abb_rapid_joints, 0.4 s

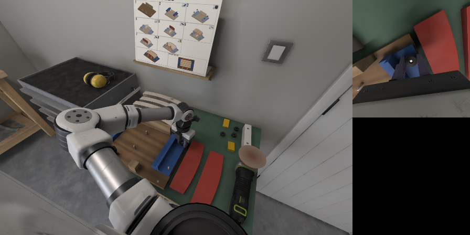R joints -75 99 108 115 89 70 161, 651 160 49, 0 0 -100, -32 -95 0, 29. Torso joints 668. Base. Head 22 45. Camera 245 31 662, 66 27 -71, 37 -93 0
MoveAbsJ [-75.5,99.5,108.2,114.7,88.7,69.7,161.1], vmax, fine, tool0;
g_MoveTo 28.9;
Set_torso [667.9];
Set_base [0.0,0.0,0.0];
Set_head [22.0,44.9];

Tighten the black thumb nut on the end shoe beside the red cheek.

MoveAbsJ [-75.2,99.3,108.5,114.5,88.9,69.5,162.0], vmax, fine, tool0;
g_MoveTo 43.9;
Set_base [-0.1,0.1,0.0];
Set_head [21.9,44.9];
